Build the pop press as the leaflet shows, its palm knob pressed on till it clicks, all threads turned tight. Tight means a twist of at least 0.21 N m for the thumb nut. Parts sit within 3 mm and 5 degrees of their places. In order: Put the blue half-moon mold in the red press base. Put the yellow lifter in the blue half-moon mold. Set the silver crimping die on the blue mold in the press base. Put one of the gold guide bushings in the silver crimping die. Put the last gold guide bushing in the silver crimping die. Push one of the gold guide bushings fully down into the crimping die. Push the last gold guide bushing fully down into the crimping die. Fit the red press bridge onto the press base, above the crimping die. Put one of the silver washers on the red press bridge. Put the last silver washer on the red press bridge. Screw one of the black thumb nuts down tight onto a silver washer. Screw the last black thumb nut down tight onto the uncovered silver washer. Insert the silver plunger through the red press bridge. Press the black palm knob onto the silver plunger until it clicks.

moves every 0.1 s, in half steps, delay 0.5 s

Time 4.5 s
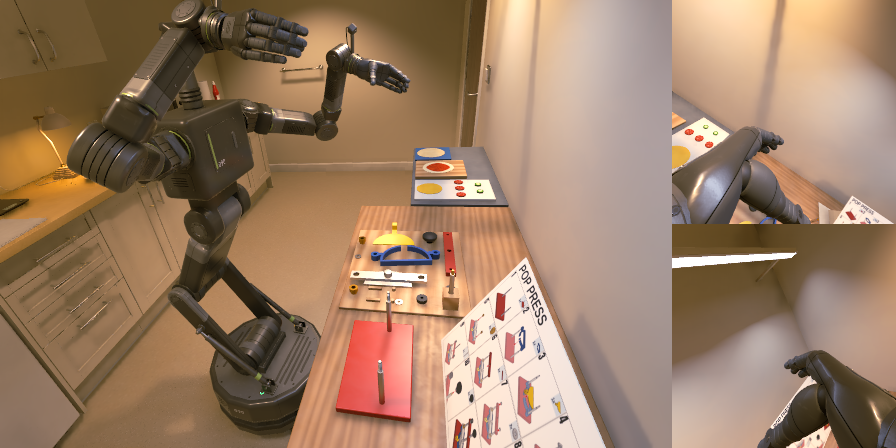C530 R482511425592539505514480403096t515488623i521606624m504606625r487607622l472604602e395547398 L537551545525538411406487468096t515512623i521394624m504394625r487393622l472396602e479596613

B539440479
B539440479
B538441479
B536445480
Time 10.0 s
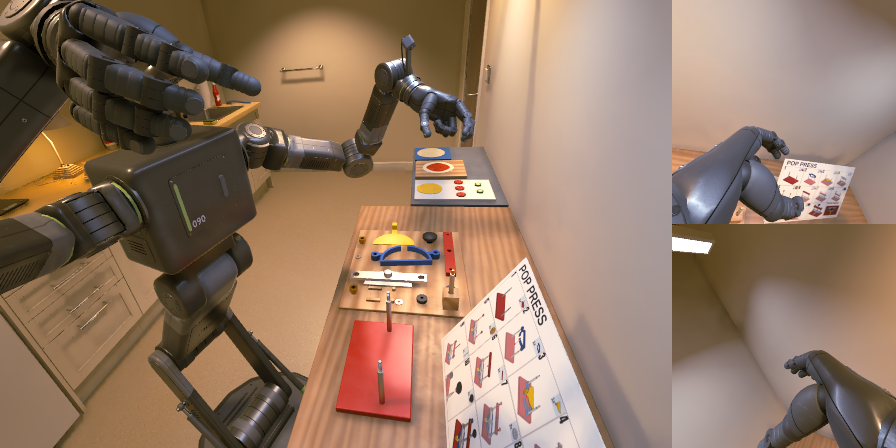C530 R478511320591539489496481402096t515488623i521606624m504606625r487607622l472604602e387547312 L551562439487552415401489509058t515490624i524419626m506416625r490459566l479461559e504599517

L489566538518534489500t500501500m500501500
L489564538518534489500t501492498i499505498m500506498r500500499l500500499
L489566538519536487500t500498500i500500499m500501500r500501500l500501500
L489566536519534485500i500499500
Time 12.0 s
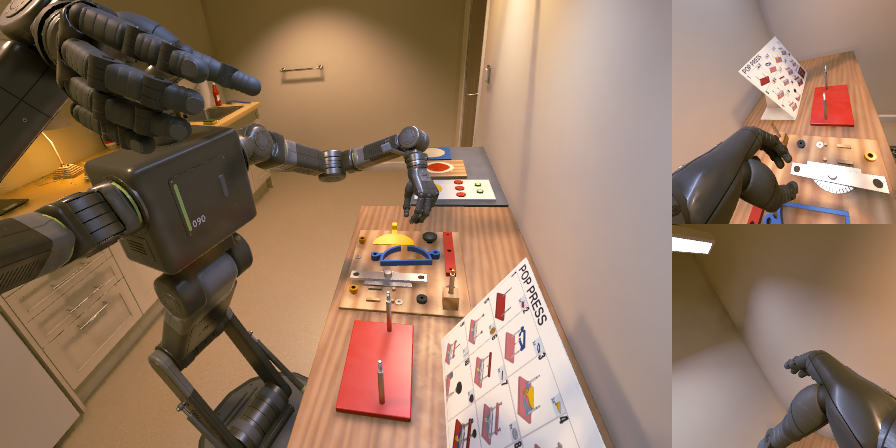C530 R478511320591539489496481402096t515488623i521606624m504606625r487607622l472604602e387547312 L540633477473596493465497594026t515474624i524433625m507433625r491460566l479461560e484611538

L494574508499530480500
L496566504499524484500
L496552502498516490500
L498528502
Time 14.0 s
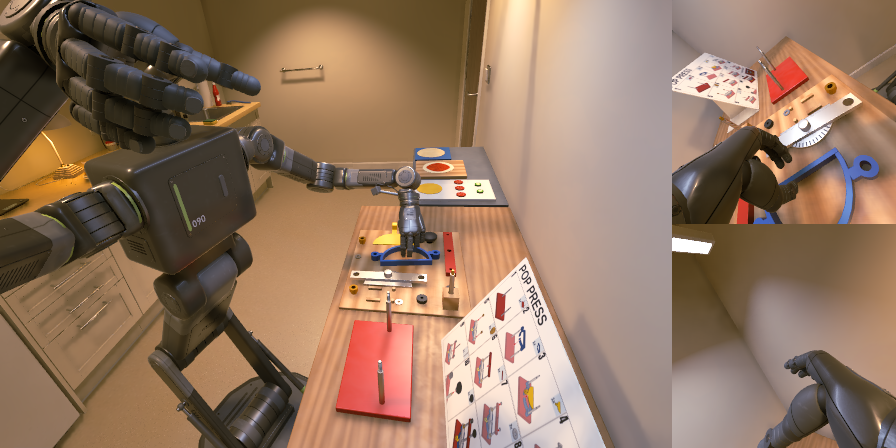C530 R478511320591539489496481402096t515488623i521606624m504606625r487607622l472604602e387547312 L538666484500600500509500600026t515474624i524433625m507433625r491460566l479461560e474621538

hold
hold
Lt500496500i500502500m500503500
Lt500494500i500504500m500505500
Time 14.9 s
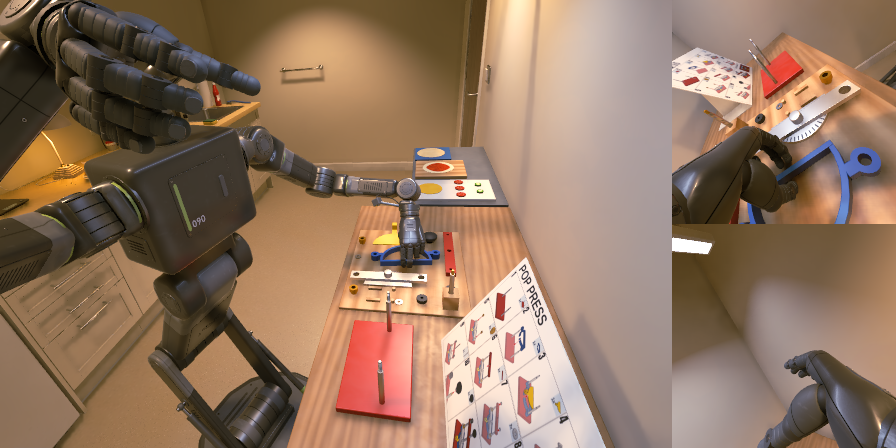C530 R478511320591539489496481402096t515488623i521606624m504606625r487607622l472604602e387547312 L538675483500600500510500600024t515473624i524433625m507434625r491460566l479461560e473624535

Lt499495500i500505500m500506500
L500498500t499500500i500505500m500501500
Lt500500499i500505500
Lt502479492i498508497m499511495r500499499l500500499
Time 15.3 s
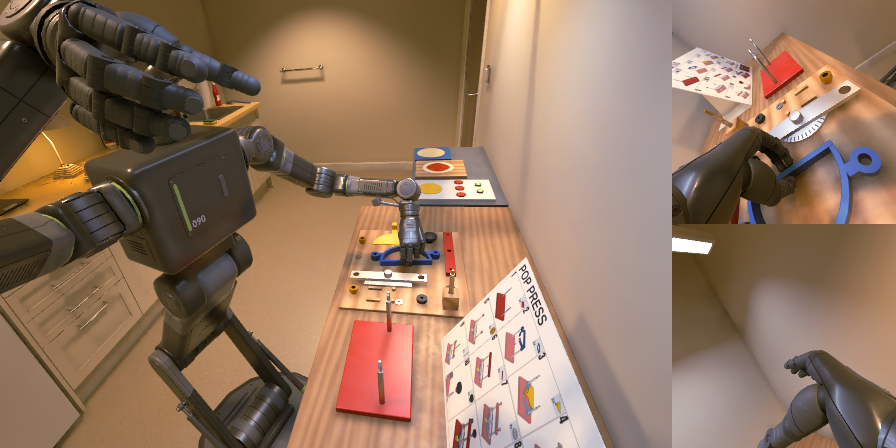C530 R478511320591539489496481402096t515488623i521606624m504606625r487607622l472604602e387547312 L538675483500600500510500600012t515466625i524439625m507440625r491460566l479461560e473624535

Lt505460480i496516492m498520489r500500497l500500497
Lt508449467i494523487m497525484l501500497
Lt508451468i495523487r500500497
Li495524487r500500497l501499498
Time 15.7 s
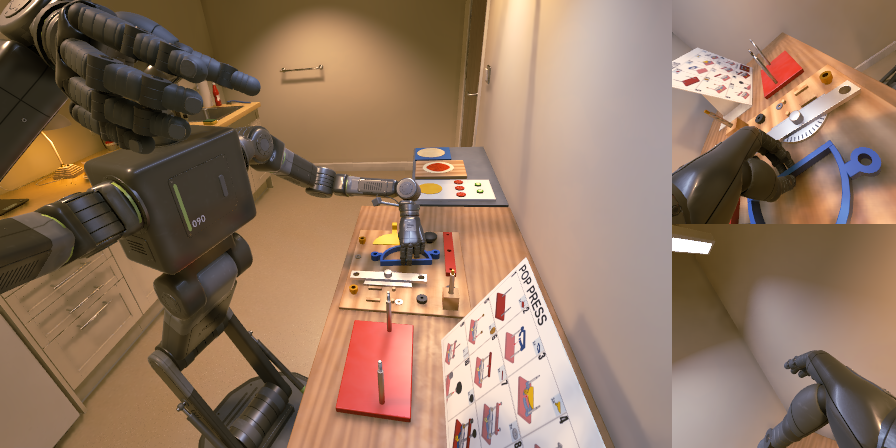C530 R478511320591539489496481402096t515488623i521606624m504606625r487607622l472604602e387547312 L538675483500600500510500600005t515464625i524444626m507444627r491460566l479461560e473624535

Ll501500498
Lm497525483r499500497l500500498
Ll500500498
Lr500500497l500500498
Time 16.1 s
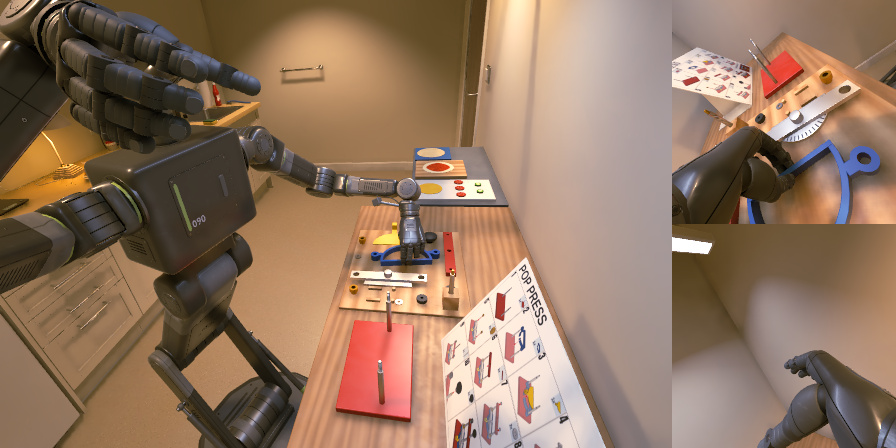C530 R478511320591539489496481402096t515488623i521606624m504606625r487607622l472604602e387547312 L538675483500600500510500600001t515462624i524445625m506446626r491460564l479461557e473624535

hold
Lr500499498l500499498
hold
L498496500
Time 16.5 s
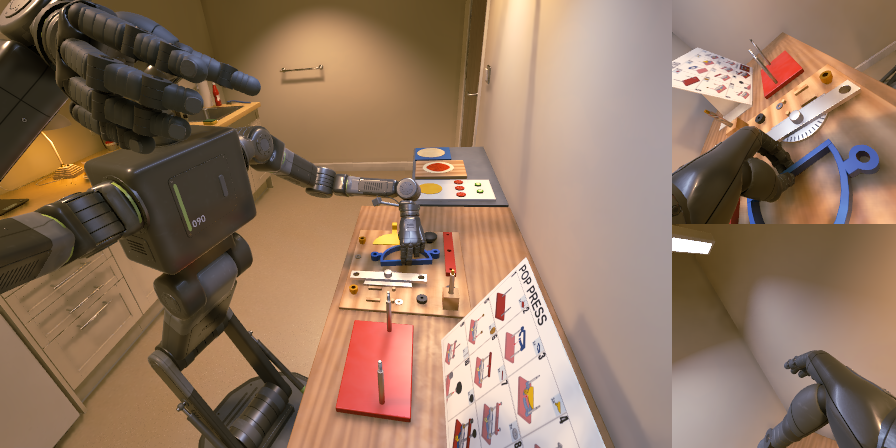C530 R478511320591539489496481402096t515488623i521606624m504606625r487607622l472604602e387547312 L538675483500600500510500600001t515461624i523445625m507446626r490460560l479460555e473624535

L498490500t507453468r500499499l500499499
L500480500
L500466500
L500454498r499498499
L498450498
L498454500
L498470500
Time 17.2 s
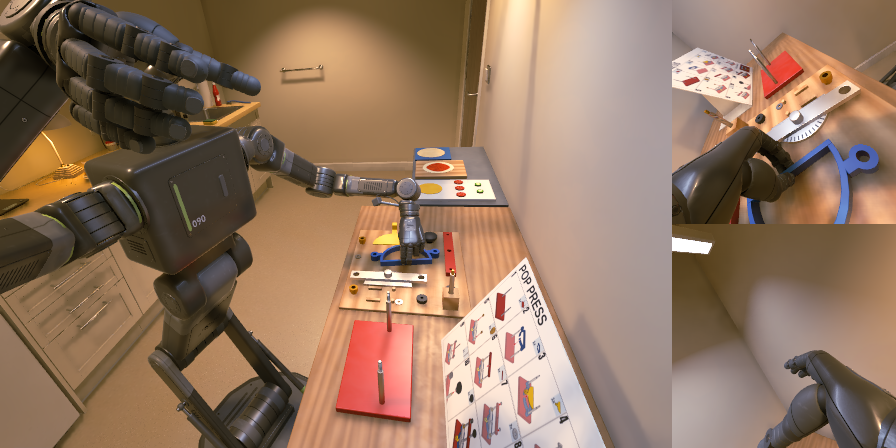C530 R478511320591539489496481402096t515488623i521606624m504606625r487607622l472604602e387547312 L538675483500600500510500600001t515461624i523445625m507446626r490459557l478459552e473624536

hold
hold
L500498500
hold
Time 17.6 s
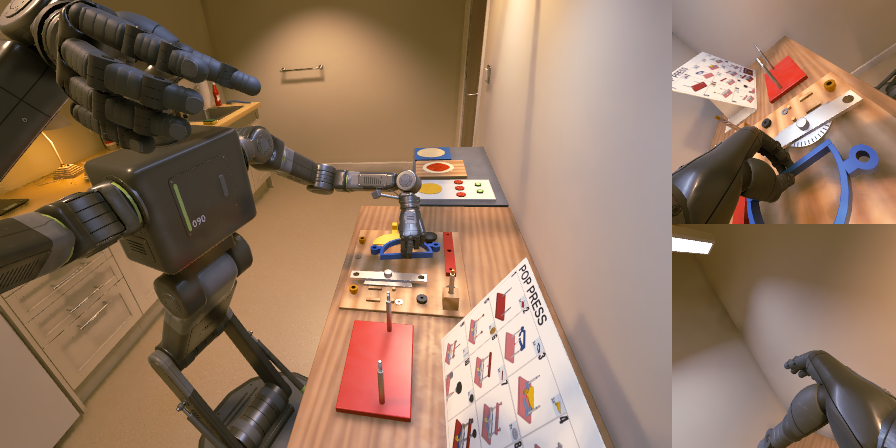C530 R478511320591539489496481402096t515488623i521606624m504606625r487607622l472604602e387547312 L538667482500600500510500600001t515461624i523445625m507445626r490457556l478458551e474622537

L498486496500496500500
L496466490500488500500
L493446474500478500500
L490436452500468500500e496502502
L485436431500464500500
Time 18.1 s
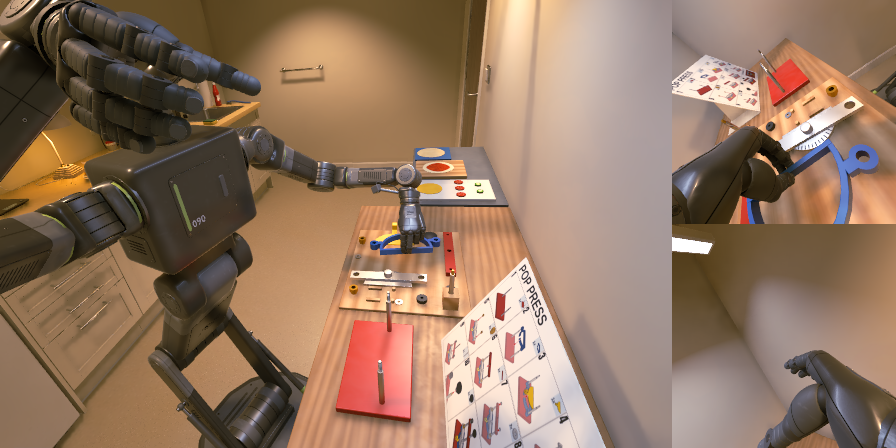C530 R478511320591539489496481402096t515488623i521606624m504606625r487607622l472604602e387547312 L538664483500600500510500600001t515461624i523445625m507445626r490457556l478458551e475620538

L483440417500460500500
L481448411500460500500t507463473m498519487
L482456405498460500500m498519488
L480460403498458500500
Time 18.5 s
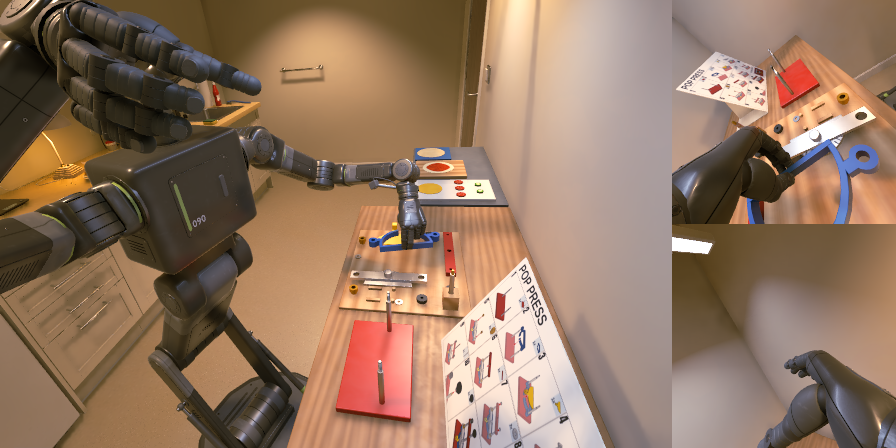C530 R478511320591539489496481402096t515488623i521606624m504606625r487607622l472604602e387547312 L537657479500600500500500600001t515461624i523445625m507445626r490457556l478458551e474620539

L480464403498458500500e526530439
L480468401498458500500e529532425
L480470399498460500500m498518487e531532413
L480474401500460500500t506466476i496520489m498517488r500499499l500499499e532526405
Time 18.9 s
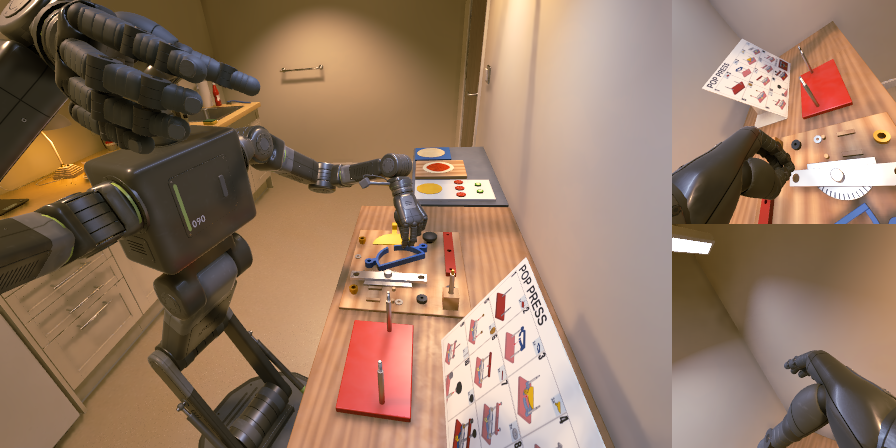C530 R477511320591539489496481402096t515488623i521606624m504606625r487607622l472604602e387547312 L534646463500600500473500596000t515451621i523448624m506452623r490457556l478458551e476621537

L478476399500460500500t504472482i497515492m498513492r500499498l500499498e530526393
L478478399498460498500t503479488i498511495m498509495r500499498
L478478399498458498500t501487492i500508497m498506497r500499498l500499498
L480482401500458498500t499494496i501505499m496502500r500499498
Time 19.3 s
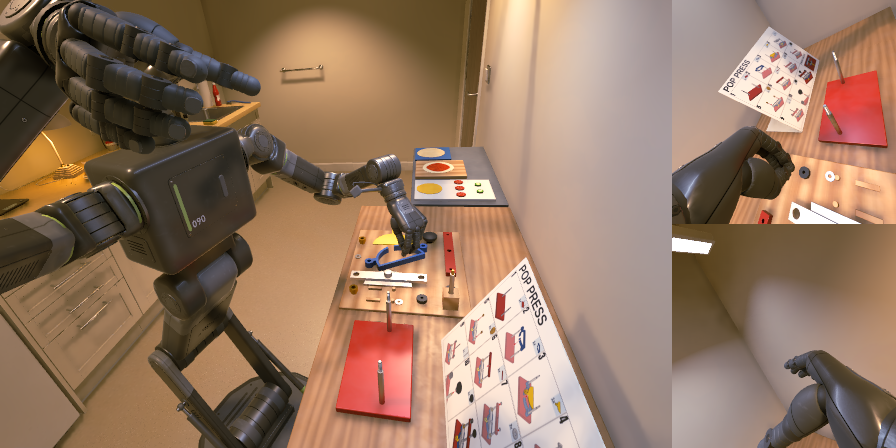C530 R478511320591539489496481402096t515488623i521606624m504606625r487607622l472604602e387547312 L530639444500600499448501585000t515451621i523448624m506452623r490457556l478458551e481626525

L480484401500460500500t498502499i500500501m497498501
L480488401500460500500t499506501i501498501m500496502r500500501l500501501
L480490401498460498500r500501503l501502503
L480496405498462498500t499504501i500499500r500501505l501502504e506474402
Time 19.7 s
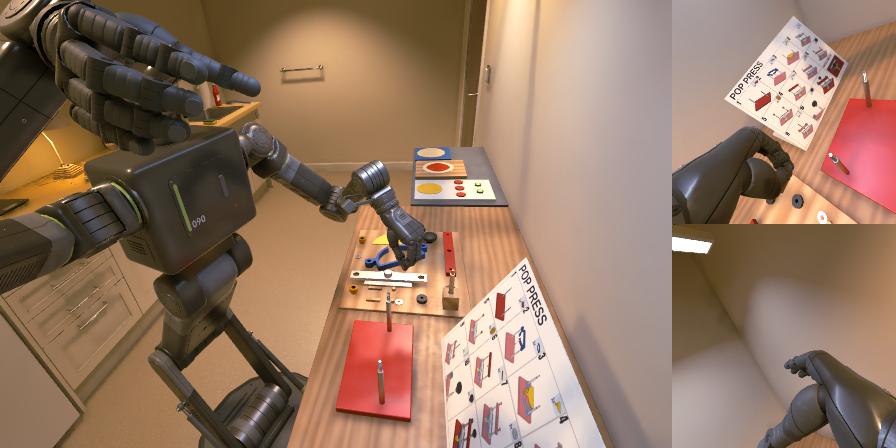C530 R478511320591539489496482402096t515488623i521606624m504606625r487607622l472604602e387547312 L526635424501600499427502568000t517452621i523446625m508452623r490456554l478457549e487631505

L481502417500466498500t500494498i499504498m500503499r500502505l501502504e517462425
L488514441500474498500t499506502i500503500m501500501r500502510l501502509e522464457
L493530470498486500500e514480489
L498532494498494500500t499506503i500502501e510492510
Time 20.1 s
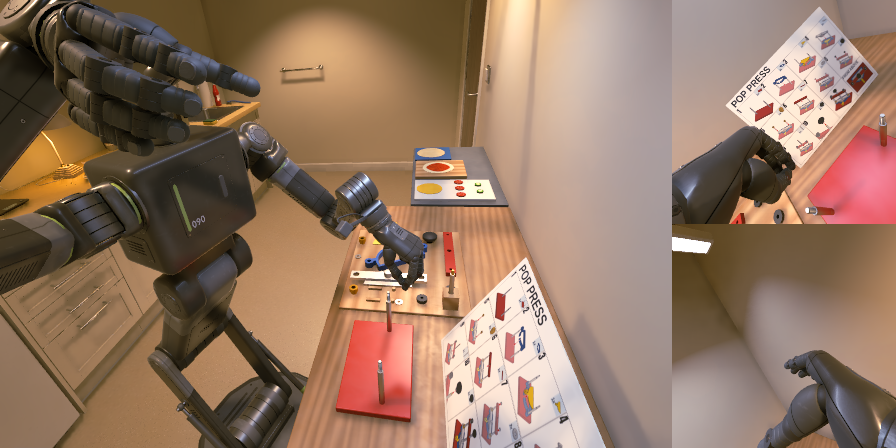C530 R478511320591539489496482402096t515488623i521606624m504606625r487607622l472604602e387547312 L523632404501600499411501545000t516456621i525445626m504450625r490456554l477457549e489632481

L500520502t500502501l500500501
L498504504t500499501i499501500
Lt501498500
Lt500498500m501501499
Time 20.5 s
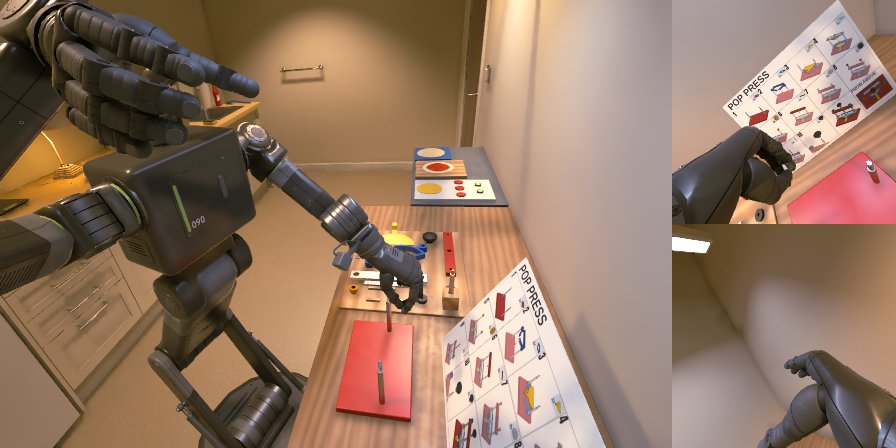C530 R477512319591539489496482402096t515488623i521606624m504606625r487607622l472604602e387547312 L520634388503600500403503525000t515459622i525447626m505449626r490459563l479461557e491626465

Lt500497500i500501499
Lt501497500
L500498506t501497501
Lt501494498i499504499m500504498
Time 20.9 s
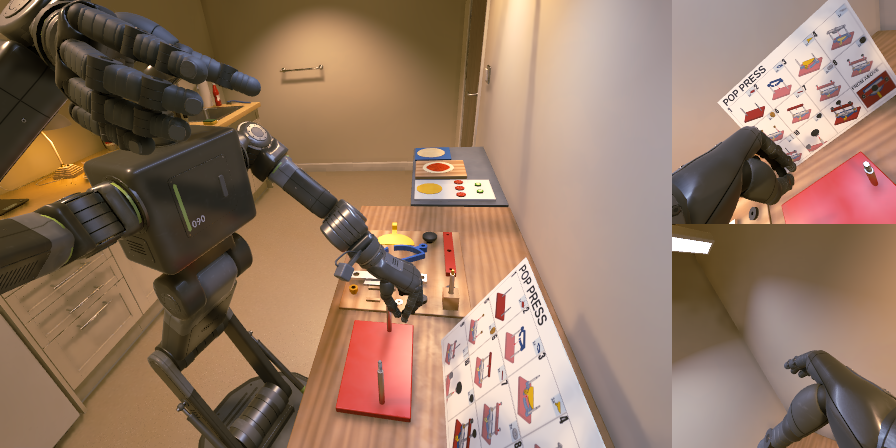C530 R478511320591539489496482402096t515488623i521606624m504606625r487607622l472604602e387547312 L520638388503600499403503524000t514462624i524448626m505449626r490459566l478461560e492625466

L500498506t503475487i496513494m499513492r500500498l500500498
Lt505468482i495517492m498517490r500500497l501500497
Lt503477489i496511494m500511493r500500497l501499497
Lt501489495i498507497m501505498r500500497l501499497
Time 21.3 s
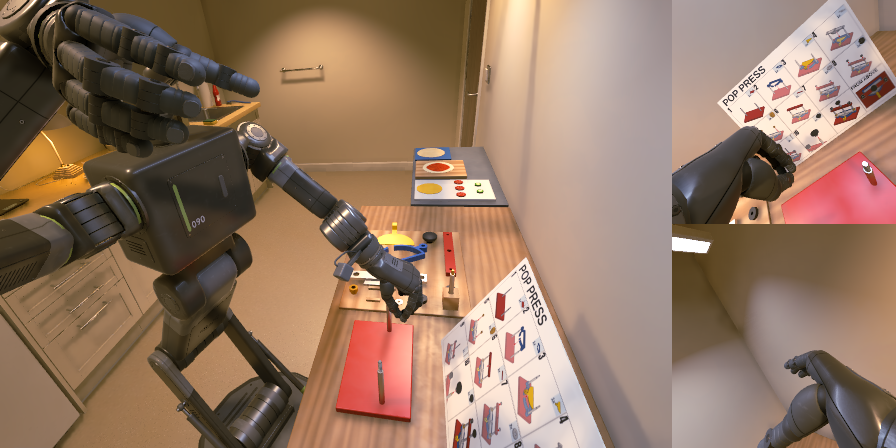C530 R477511319591539489496482402096t515488623i521606624m504606625r487607622l472604602e387547312 L519638388503600499403503524000t515460624i524449625m506449626r490459566l478461560e492625466

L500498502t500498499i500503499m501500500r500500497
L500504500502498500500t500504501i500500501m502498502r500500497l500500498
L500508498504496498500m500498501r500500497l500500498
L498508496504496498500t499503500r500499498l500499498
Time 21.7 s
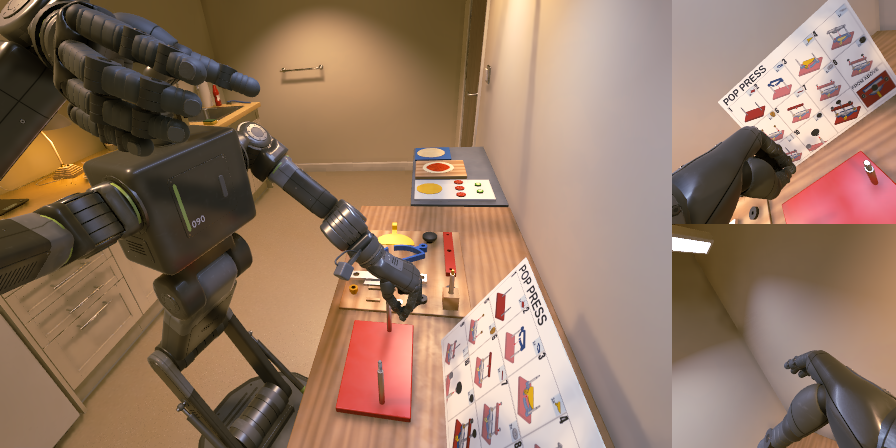C530 R477511320591539489496482402096t515488623i521606624m504606625r487607622l472604602e387547312 L520638389503600499403503524000t515453622i523451625m505453623r490459564l479461557e492625466

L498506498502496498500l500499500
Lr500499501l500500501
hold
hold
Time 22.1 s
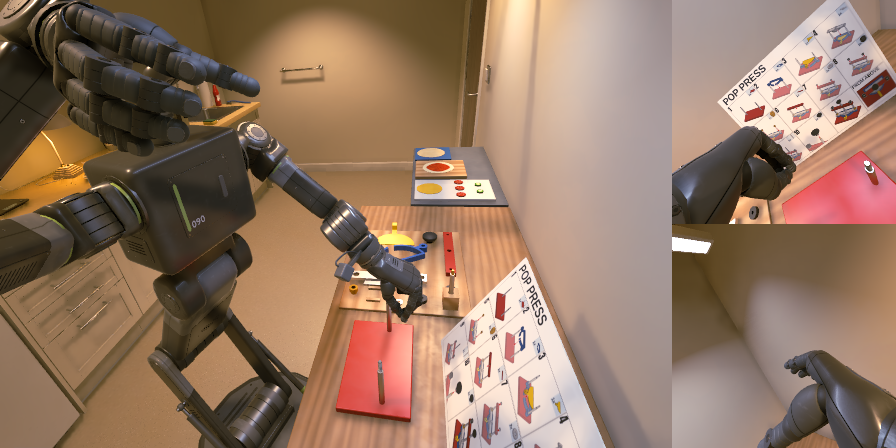C530 R477511320591539489496482402096t515488623i521606624m504606625r487607622l472604602e387547312 L520638388503600500403503523000t515455622i525449626m505452625r490459560l479460554e492625466

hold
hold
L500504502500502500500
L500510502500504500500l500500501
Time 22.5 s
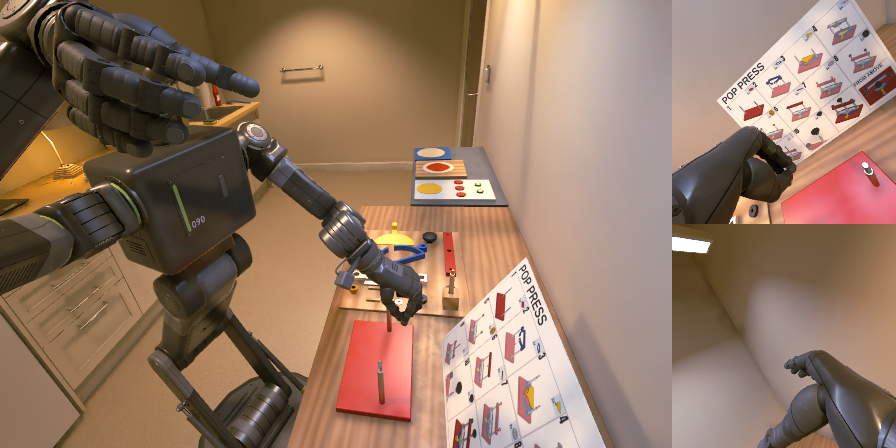C530 R477511319591539489496482402096t515488623i521606624m504606625r487607622l472604602e387547312 L520640388504600501402503521000t515457622i524450626m505452624r490458559l479459554e492625465

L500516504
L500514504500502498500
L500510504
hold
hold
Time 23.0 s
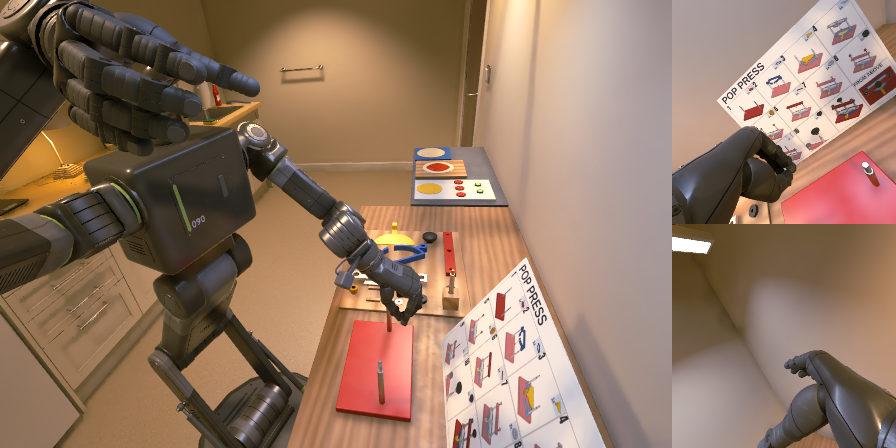C530 R477511320591539489496482402096t515488623i521606624m504606625r487607622l472604602e387547312 L520640388504600501402503521000t515457622i524450626m505452624r490458560l479459554e492625465

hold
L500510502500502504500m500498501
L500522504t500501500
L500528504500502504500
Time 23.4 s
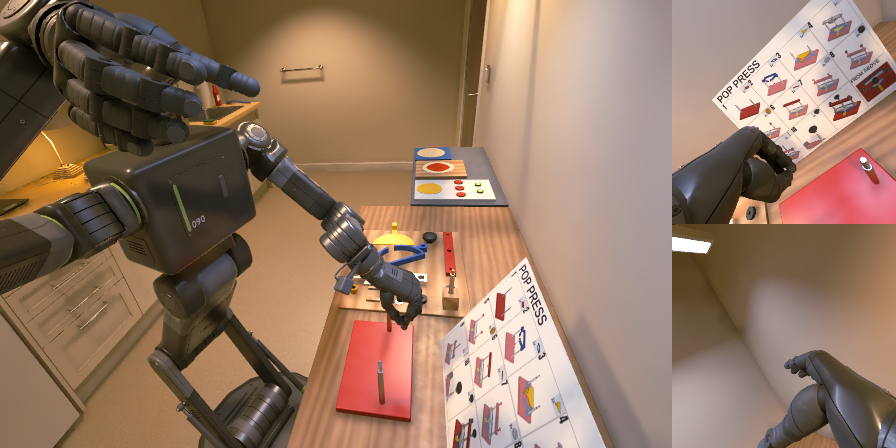C530 R477511320591539489496482402096t515488623i521606624m504606625r487607622l472604602e387547312 L520643388504600502403504523000t515457622i524450626m505452624r490458560l478459555e491626466

L500522504
L500516502
L500514502i500502499
hold
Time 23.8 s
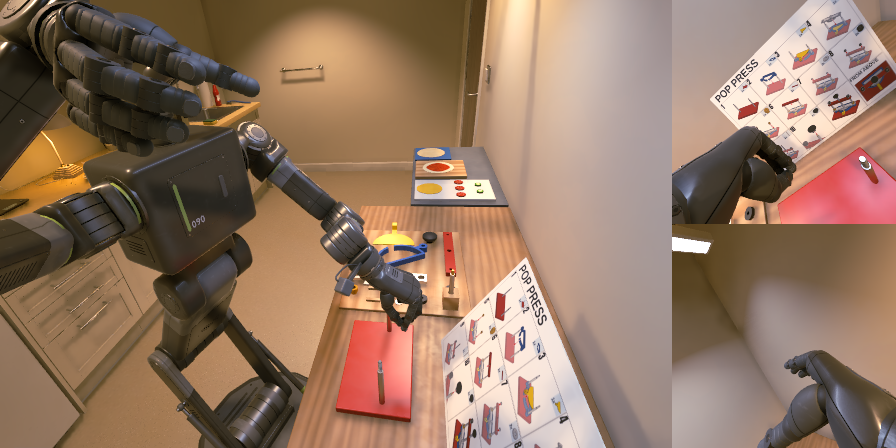C530 R477511320591539489496482402096t515488623i521606624m504606625r487607622l472604602e387547312 L520645388503600502403503524000t515457622i524450626m505451625r490458560l478459555e491626466

Lm500501500
Li499501500
hold
hold
